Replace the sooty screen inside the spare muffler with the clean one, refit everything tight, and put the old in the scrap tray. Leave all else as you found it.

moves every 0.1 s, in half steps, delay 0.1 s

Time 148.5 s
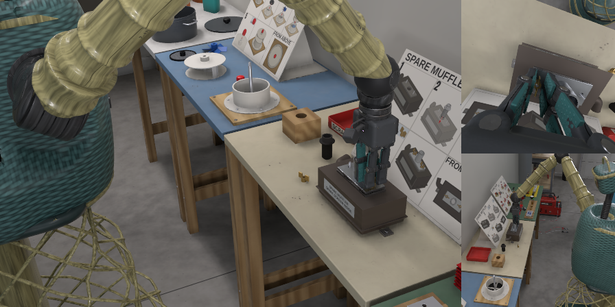C530 R563674518500600500463500593017e496533462

R500482497500452500500
R502466496499406499500
R505474493499386499500e493546423
R506492495499386501500e505558431
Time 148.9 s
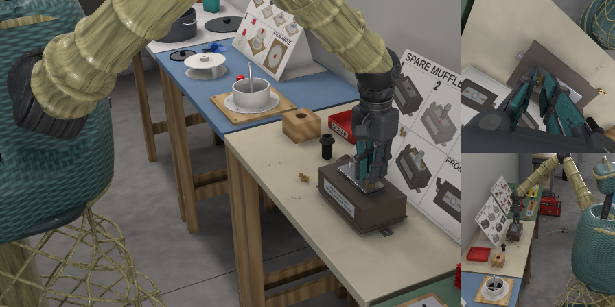C530 R563669517501600500426500568017e494535455

R507504496499388501500e507558442
R504504499500390500500e506550452
R497502500500390500500
R496498501500390500500e504544462
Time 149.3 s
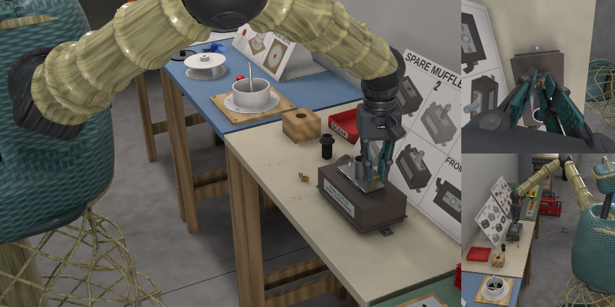C530 R564669516500600500400500491017e495547442

R500498503500390500500
R501502501500390500500e502542469
R500500503500390500500
R497500505500390500500e504536478
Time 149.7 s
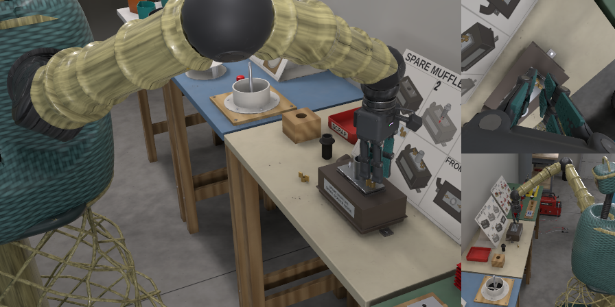C530 R564670516500600500439500421017e496556435

R498500510500392500500
R500504508500394500500
R500508508500396500500e508528491
R500514506501426499500e506528489
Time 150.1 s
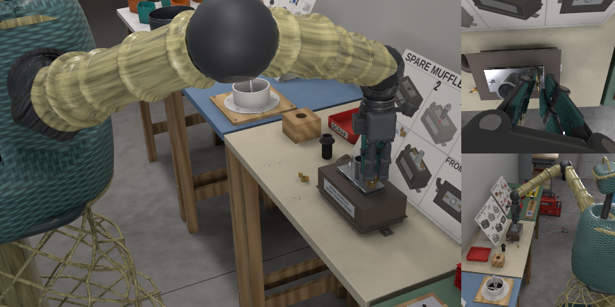C530 R564670518499600500514500401017e497562432

R499522501501470499483e506520495
R499518501500524500500e504500504
R500508500500572500500e501486510
R500498500500598500500e499476514
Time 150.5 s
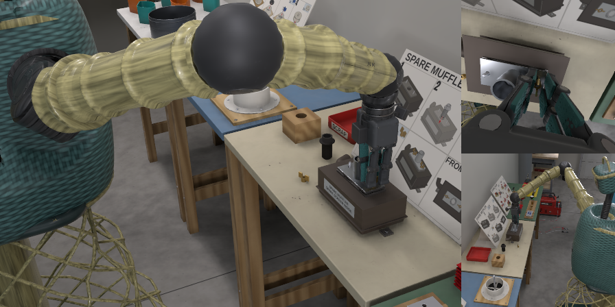C530 R564674518500600500522500402017e498566431

R499498499500604500500
R499498499500604500500e496470517
R497498500500606500500
R497498500500606500500e497466524
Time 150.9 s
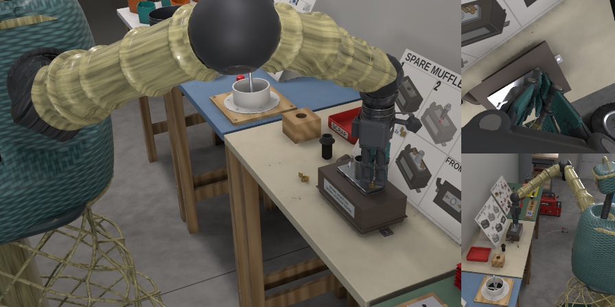C530 R564674517500600501448500415003e498560434

R497498500500606500500
R496498501499608501500e497462530
R496498501499610501500
R496498501500610500500e498458537
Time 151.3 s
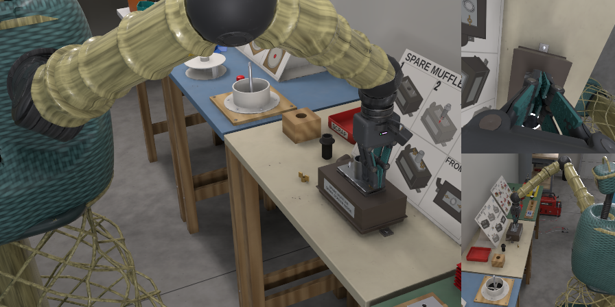C530 R564674517500600500402500478003e497552440

R496498501500610500500
R497498503500612500500
R497498503500616500500e495450558
R497498505500618500500
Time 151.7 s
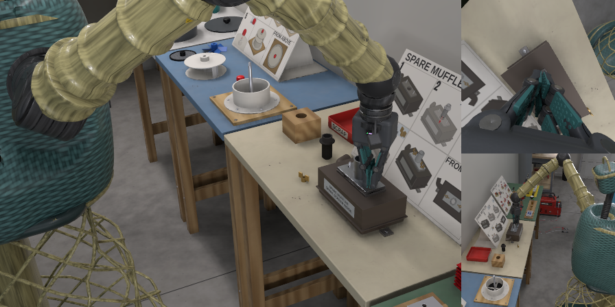C530 R563674517500600500418500557003e497542450

R498498504500600500511
R500498503500556500500
hold
hold
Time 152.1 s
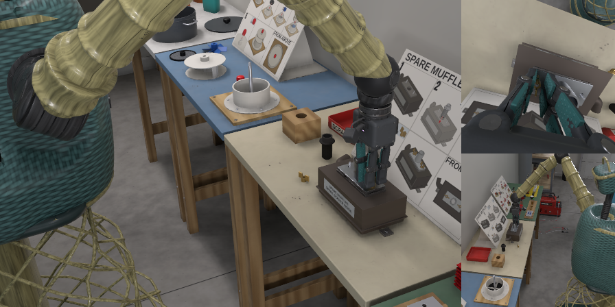C530 R563674518500600500463500593017e496533461

hold
hold
hold
hold
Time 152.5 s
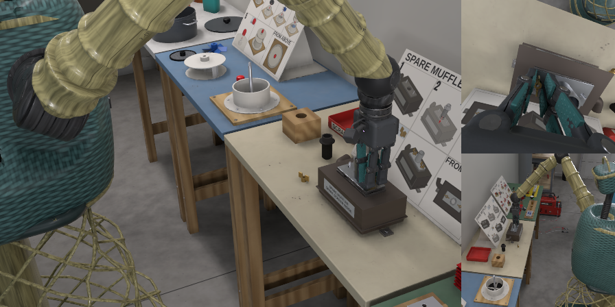C530 R563674518500600500463500593017e496533461

hold
R499482499500454500500e493518456
R500466497500406500500e487536423
R503474492500388500500e493546423
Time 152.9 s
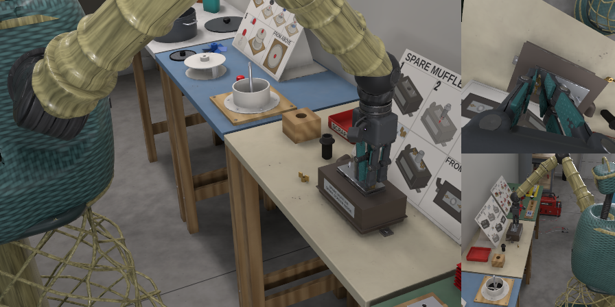C530 R563671518500600500442500582017e495535458

R507494493500390500500e504552438
R507504499500390500500e506554447
R503502500500390500500
R497500500500390500500e502546460
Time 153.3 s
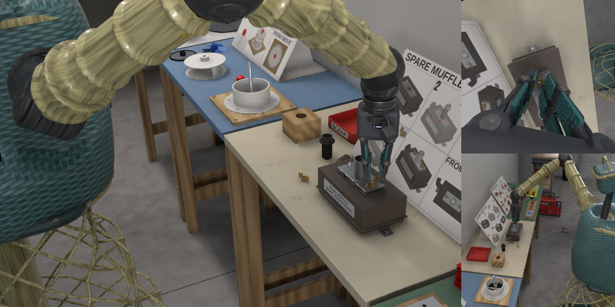C530 R564670517500600500401500513017e495545443

R497498500499392499500
R499500501499392499500e503542468
R500500503500390500500
R499500501500390500500e503538473
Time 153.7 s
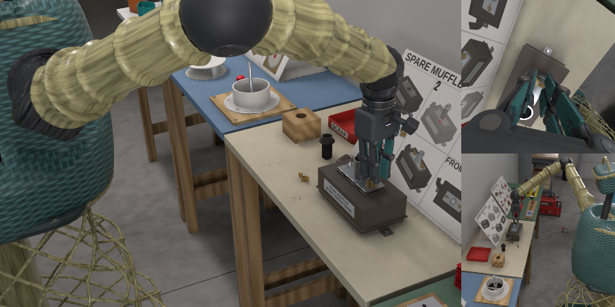C530 R564669516500600500423500437017e495554436

R498500504500390500500
R498500510500390500500e506532486
R499504511500392500500e508532488
R500508508500396500500e509532489
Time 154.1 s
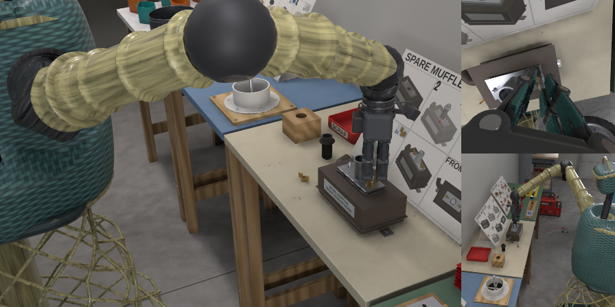C530 R564669518500600500493500400017e496562431

R501514504500424500500
R500522503500464500483
R499518501500518500500
R497508500500568500500
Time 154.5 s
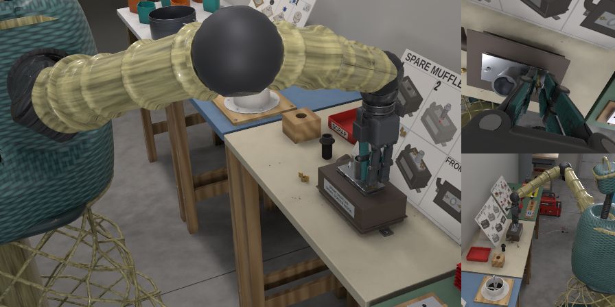C530 R564673518500600500536500407009e498566430

R499500499500598500500e498480510
R499500499500606500500
R499500499500608500500e496474514
R497500500500606500500
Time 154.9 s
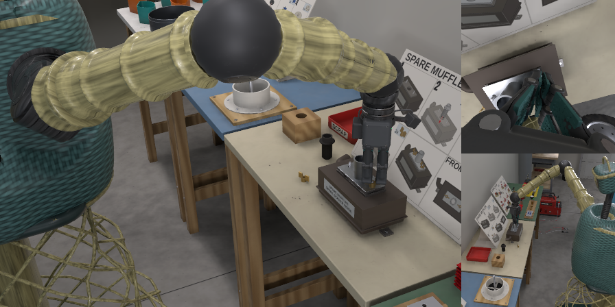C530 R564674518500600500467500406003e498562433

R497500500500606500500e497468521
R497500500500608500500
R497500500500610500500e498464528
R496500501499610501500
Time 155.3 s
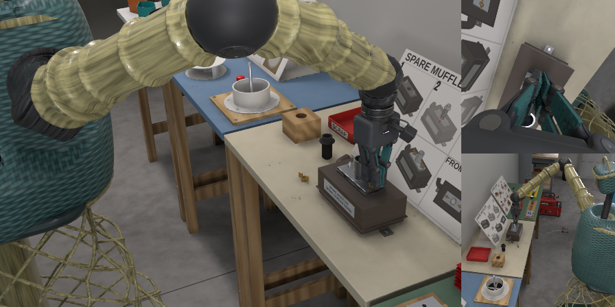C530 R564674517500600501409501458003e497555437

R496500501499610501500e498460537
R496500501500610500500
R497500503500610500500
R497500503500612500500e500452554
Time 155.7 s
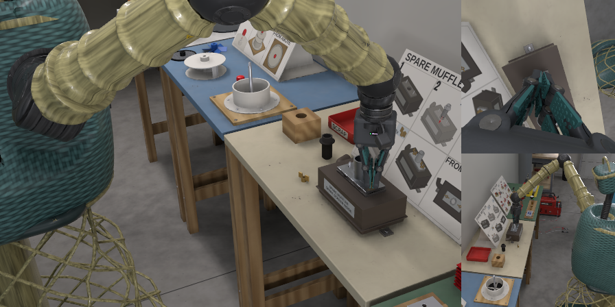C530 R563674517500600500407500537003e497547445

R497500503500614500500
R498500504501614501500
R498500504500614500500e496450573
R498500504500616500500
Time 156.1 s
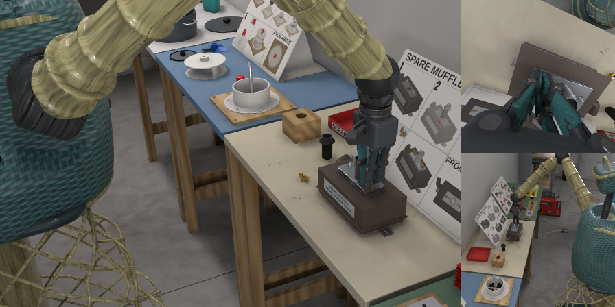C530 R563674518500600501466499594003e496536458

R498500504500614500500
R500500503499582501500e499468565
R500500503499536501500
hold
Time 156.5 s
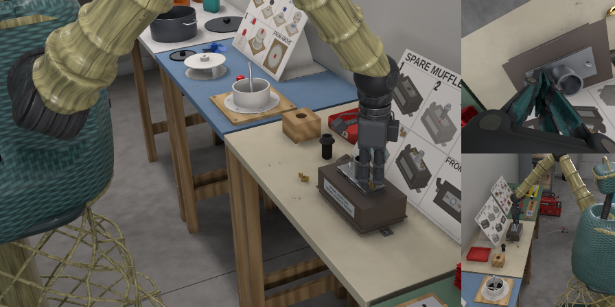C530 R563674518500600500534500594003e496527473

hold
R499498501500498500510
R499498501500498500507
R499500501500500500500
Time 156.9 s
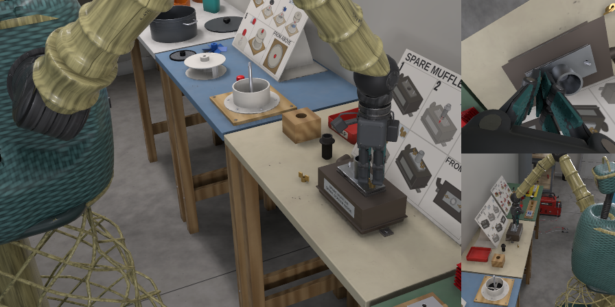C530 R563674518500600500534500594012e496526474

hold
R501492504
R501472501
R500450503500492500500
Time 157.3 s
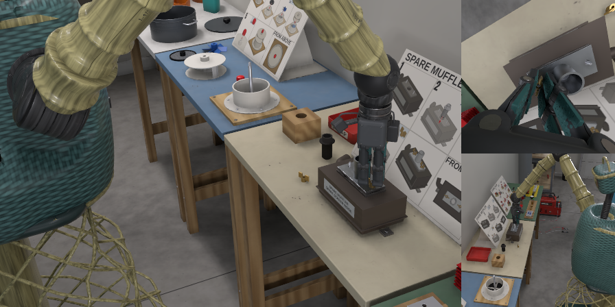C530 R563673517500600500535500594013e495526474

R489442512500474500500e471486470
R477454526500450500527e477494462
R467474541500424500500e489508461
R460492552500408500500e502518463
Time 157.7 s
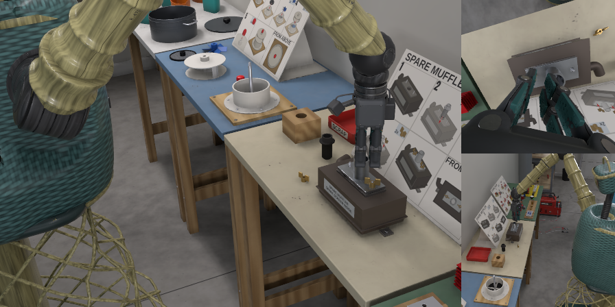C530 R560663521500600500509500600027e490523468

R457498557500402500500e509526468
R457500557500400500500e513528472
R456500556500400500500e516530475
R454500557500400500500e518530478
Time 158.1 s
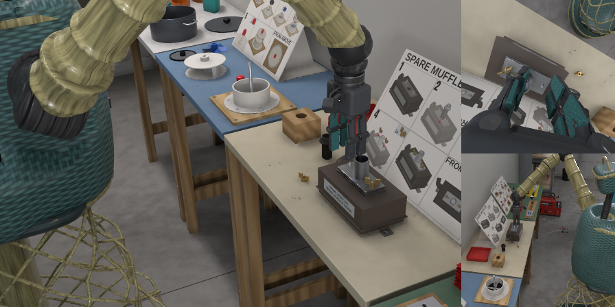C530 R551662533500600500439500580040e491528462

R454500557500400500500e522532483
R456500556500400500500e522530488
R456500556500402500500e523530496
R456502556500402500500e525530501
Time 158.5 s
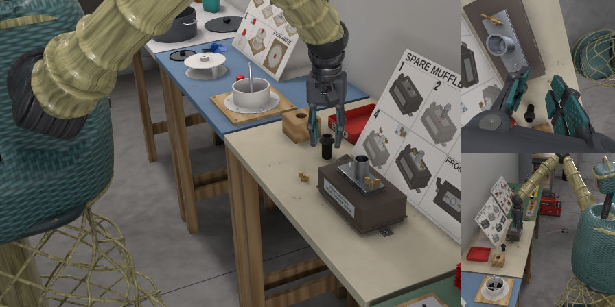C530 R541662545500600500401501517040e495534459

R456508556501400501500e529532506
R459522553501406501500e533532516
R466546543500426500500e540534526
R477564531500448500500
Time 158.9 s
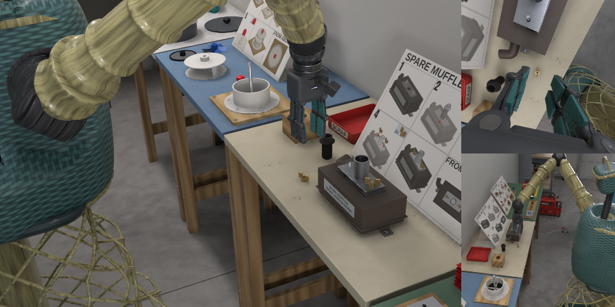C530 R532666556500600500414500449040e501540461

R489562515501472501500
R497548503
R499524499
hold
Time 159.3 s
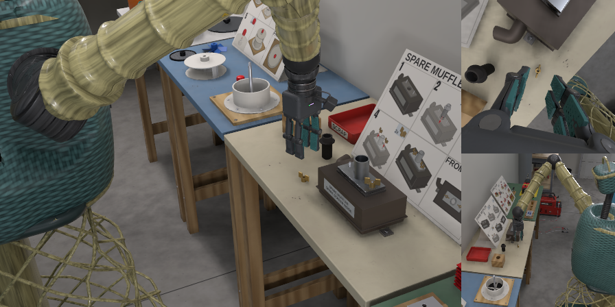C530 R530677559500600500425499434040e508545467

hold
R499518501500500500478
R500540503
R501550501e521522521
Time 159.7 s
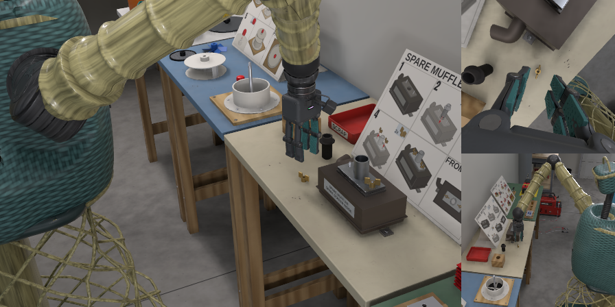C530 R530680559500600500424500435032e509546468

R501548501e520524517
R500544500501502499500e519522518
R499540501e516518518
R499532501e513514515
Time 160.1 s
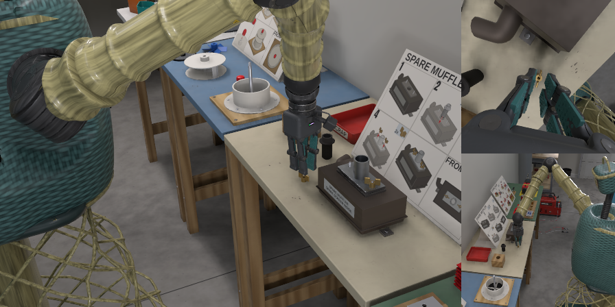C530 R531690560500600500424500435018e514551472

R499522501e509512510
R500512500e505506509
R499506499e503506506
Re500502500
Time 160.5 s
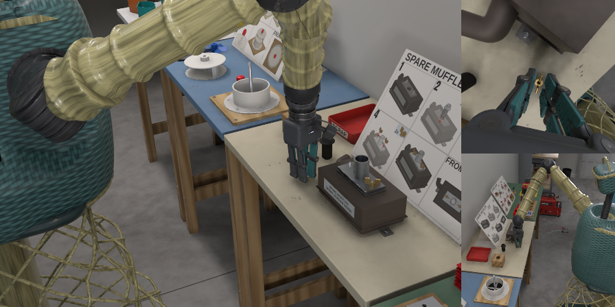C530 R531695559500600500424500435018e516553474

R499500501
R499498501500500500482
hold
hold
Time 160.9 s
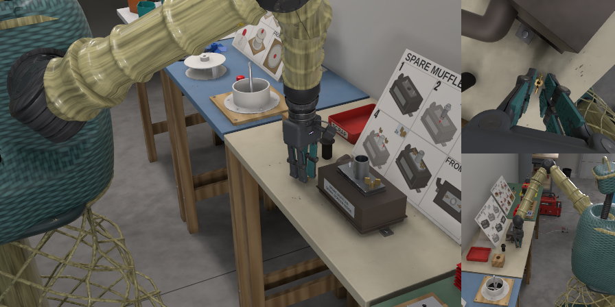C530 R530695560500600501424500435012e516553474

R500500500
hold
hold
R500476500
R500448500e479476479
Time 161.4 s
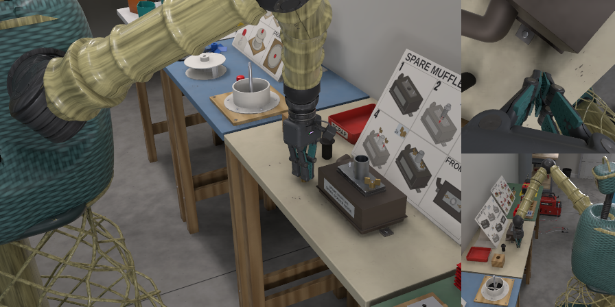C530 R530695559500600500424500435003e516553474

R499420501e469468469
R499404501e463464461
R504398499499494501500e460466455
R510400493499484501500e462476451
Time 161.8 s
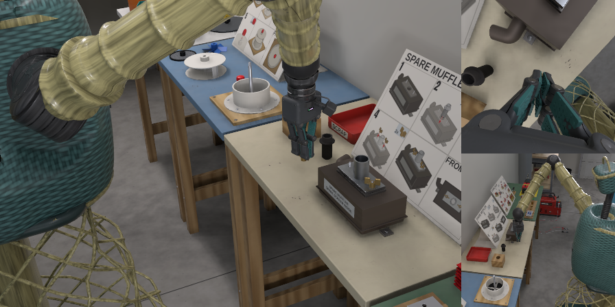C530 R530677559500600501424501435003e509546468

R525414477499456501500e469498439
R540434464499428499500e480522429
R549464456500414500500e491540433
R554486455499410501500e499548445
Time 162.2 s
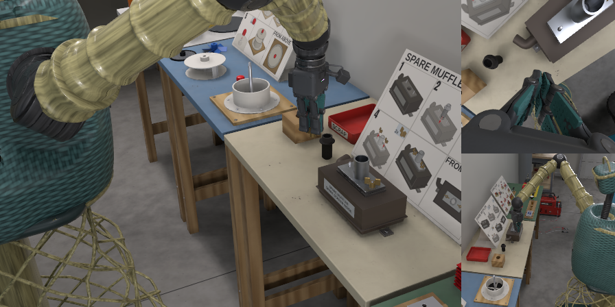C530 R537660554500600501454501411003e502546455

R554498455497410500500e501550451
R552500456499410499500e500548455
R549510456499410499500e502546460
R549528456499412499500e506548468
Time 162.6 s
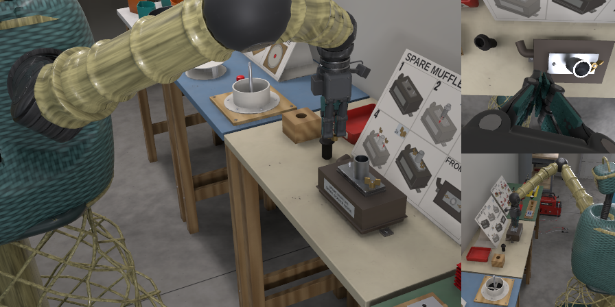C530 R548659544500600500520500402003e502556443

R537544467500434500500
R518548484500466500500
R504534496
R499514501500498497500
